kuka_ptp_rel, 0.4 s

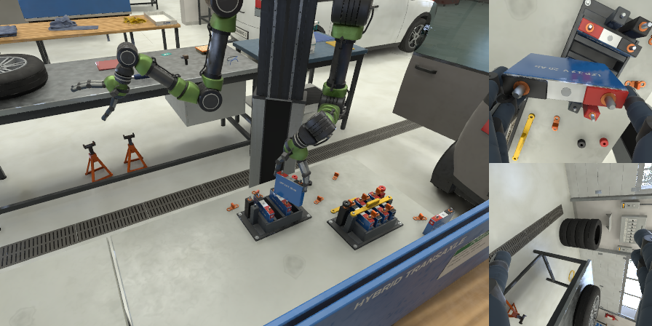R joints 61 5 126 0 -109 -1, 337 -672 389, 44 -76 -47, 24 -41 88, 126, tips 0 -75 146, 12 74 147, -12 74 147. L joints -10 -10 120 40 -111 79, 390 102 213, 18 -3 -98, -51 -85 -7, 107, tips 0 62 148, 12 -70 147, -12 -55 150. Torso joints 841. Base. Camera 1259 95 911, -79 -15 -60, -20 98 3

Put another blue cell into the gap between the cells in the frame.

R: PTP_REL {A1 0.06, A2 -0.05, A3 0.08, A4 0.04, A5 -0.01, A6 -0.04}
L: PTP_REL {A1 -5.76, A2 6.25, A3 -14.23, A4 -0.95, A5 -1.40, A6 -2.40}
L: GRIP(92.2)
